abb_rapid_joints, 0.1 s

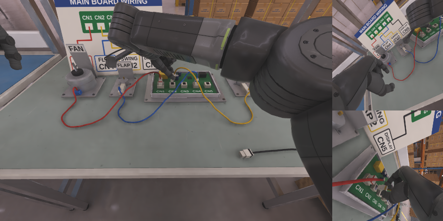R joints 133 -5 -102 58 66 -96 46, 688 -20 76, 0 -58 -81, 100 -1 1, 5, tips 16 33 124, 15 61 126, 6 45 63, -10 43 56, -22 42 51. L joints 143 61 -68 112 94 -107 51, 468 275 213, 0 0 -100, -100 0 0, 19, tips 15 -23 124, 15 -71 125, 6 -43 74, -10 -41 66, -22 -39 60. Torso joints 73. Base. Head 0 25. Camera 271 2 322, 69 0 -72, 0 -100 0
T_ROB_R: MoveAbsJ [132.5,-5.2,-102.4,57.7,65.8,-96.5,46.1], vmax, fine, tool0;
T_ROB_R: g_MoveTo 5.4;
T_ROB_R: Set_thumb [16.0,32.5,124.2];
T_ROB_R: Set_index [15.4,60.8,125.7];
T_ROB_R: Set_middle [6.4,45.1,62.9];
T_ROB_R: Set_ring [-10.4,43.1,55.9];
T_ROB_R: Set_little [-21.9,41.5,51.2];
T_ROB_L: MoveAbsJ [142.6,60.7,-67.7,111.9,93.9,-107.3,51.3], vmax, fine, tool0;
T_ROB_L: g_MoveTo 18.9;
T_ROB_L: Set_thumb [14.7,-23.2,124.3];
T_ROB_L: Set_index [15.1,-71.0,125.1];
T_ROB_L: Set_middle [6.0,-43.2,73.7];
T_ROB_L: Set_ring [-9.7,-40.7,66.4];
T_ROB_L: Set_little [-21.6,-38.9,59.5];
Set_torso [73.4];
Set_base [0.0,0.0,0.0];
Set_head [0.0,25.0];

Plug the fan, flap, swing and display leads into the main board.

T_ROB_R: MoveAbsJ [129.7,-6.7,-101.1,56.8,61.0,-98.3,41.7], vmax, fine, tool0;
T_ROB_R: g_MoveTo 0.0;
T_ROB_R: Set_thumb [16.6,40.1,122.2];
T_ROB_R: Set_index [16.5,52.1,123.3];
T_ROB_R: Set_middle [6.4,45.2,63.0];
T_ROB_R: Set_ring [-10.6,43.4,55.6];
T_ROB_R: Set_little [-21.4,41.3,51.7];
T_ROB_L: MoveAbsJ [142.1,61.0,-67.9,112.2,93.7,-106.9,51.4], vmax, fine, tool0;
T_ROB_L: g_MoveTo 18.8;
T_ROB_L: Set_thumb [14.9,-22.8,124.3];
T_ROB_L: Set_index [14.8,-70.8,124.9];
T_ROB_L: Set_middle [6.0,-43.3,73.8];
T_ROB_L: Set_ring [-9.7,-40.7,66.5];
T_ROB_L: Set_little [-21.4,-39.0,59.6];
Set_torso [75.5];
